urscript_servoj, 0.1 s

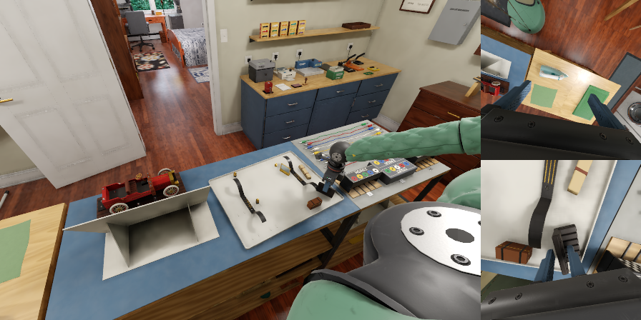R joints 68 96 -106 105 -99 52 -7, 440 -741 51, 0 0 -100, 32 -95 0, 25. L joints 35 113 -16 113 116 -101 15, 468 648 657, 0 0 -100, 0 100 0, 110. Torso joints 883. Base. Head -34 41. Camera 125 -48 790, 62 -42 -66, -56 -83 0
servoj([1.1843, 1.6774, -1.8575, 1.8350, -1.7281, 0.9114, -0.1157]) # right
rq_move(197) # right
servoj([0.6151, 1.9661, -0.2858, 1.9710, 2.0169, -1.7618, 0.2679]) # left
rq_move(0) # left
set_torso([0.883])
set_base([0.000, 0.000, 0.0000])
set_head([-0.5895, 0.7205])

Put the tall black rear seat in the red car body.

servoj([1.1838, 1.6780, -1.8579, 1.8361, -1.7313, 0.9091, -0.1130]) # right
rq_move(255) # right
servoj([0.6134, 1.9654, -0.2844, 1.9704, 2.0166, -1.7621, 0.2682]) # left
set_base([0.000, 0.000, -0.0002])
